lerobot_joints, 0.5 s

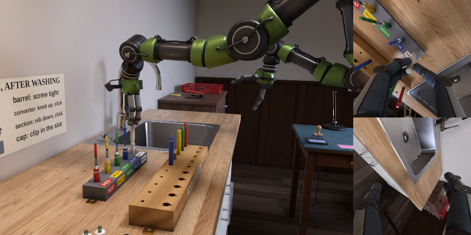R joints 20 -22 137 0 -108 2, 392 -339 201, 67 -27 -70, 64 -27 72, 126, tips 0 -75 146, 12 74 147, -12 74 147. L joints -6 41 51 23 -68 135, 725 118 150, -9 8 -99, 67 -73 -12, 3, tips 0 10 145, 12 -10 146, -12 -10 147. Torso joints 830. Base. Camera 306 1034 365, 27 -94 -20, -96 -28 2
{"right_j1.pos": 20.3, "right_j2.pos": -22.3, "right_j3.pos": 136.7, "right_j4.pos": 0.1, "right_j5.pos": -108.5, "right_j6.pos": 1.9, "right_grip.pos": 100, "right_thumb_x.pos": 0.0, "right_thumb_y.pos": -74.9, "right_thumb_z.pos": 145.6, "right_index_x.pos": 11.5, "right_index_y.pos": 73.7, "right_index_z.pos": 146.7, "right_middle_x.pos": -11.5, "right_middle_y.pos": 73.7, "right_middle_z.pos": 146.7, "left_j1.pos": -6.4, "left_j2.pos": 41.4, "left_j3.pos": 50.8, "left_j4.pos": 23.2, "left_j5.pos": -68.3, "left_j6.pos": 135.0, "left_grip.pos": 2, "left_thumb_x.pos": 0.0, "left_thumb_y.pos": 10.2, "left_thumb_z.pos": 145.0, "left_index_x.pos": 11.5, "left_index_y.pos": -9.6, "left_index_z.pos": 146.4, "left_middle_x.pos": -11.5, "left_middle_y.pos": -10.1, "left_middle_z.pos": 146.6, "t1.pos": 829.9, "forward.pos": 0.0, "left.pos": 0.0, "turn_left.pos": 0.0}

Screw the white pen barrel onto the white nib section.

{"right_j1.pos": 20.2, "right_j2.pos": -22.2, "right_j3.pos": 136.7, "right_j4.pos": 0.1, "right_j5.pos": -108.5, "right_j6.pos": 2.0, "right_grip.pos": 100, "right_thumb_x.pos": 0.0, "right_thumb_y.pos": -74.8, "right_thumb_z.pos": 145.6, "right_index_x.pos": 11.5, "right_index_y.pos": 73.6, "right_index_z.pos": 146.8, "right_middle_x.pos": -11.5, "right_middle_y.pos": 73.6, "right_middle_z.pos": 146.8, "left_j1.pos": -5.4, "left_j2.pos": 45.8, "left_j3.pos": 41.8, "left_j4.pos": 31.9, "left_j5.pos": -76.9, "left_j6.pos": 107.8, "left_grip.pos": 0, "left_thumb_x.pos": 0.0, "left_thumb_y.pos": 6.2, "left_thumb_z.pos": 144.2, "left_index_x.pos": 11.5, "left_index_y.pos": -6.3, "left_index_z.pos": 145.3, "left_middle_x.pos": -11.5, "left_middle_y.pos": -6.8, "left_middle_z.pos": 145.4, "t1.pos": 829.8, "forward.pos": 0.1, "left.pos": -0.1, "turn_left.pos": 0.0}
